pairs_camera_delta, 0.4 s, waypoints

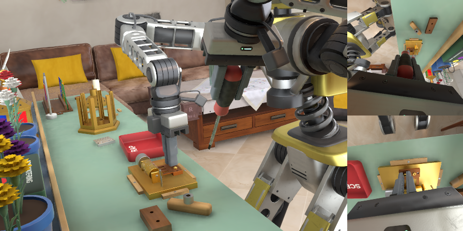R -6 104 930, 9 96 26, 48 19 -85, 8. L 90 -41 664, -13 70 71, -98 1 -18, 29. Base. Camera 388, -9 -96 -27

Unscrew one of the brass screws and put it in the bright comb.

R: position x=+0 y=+0 z=+0 rotation rx=-4.1 ry=-48.4 rz=-13.4 grip=-1 | L: position x=+0 y=+0 z=+0 rotation rx=-0.5 ry=+0.5 rz=-0.2 grip=-9 | base forward=+0 left=+0 turn_left=+0.0
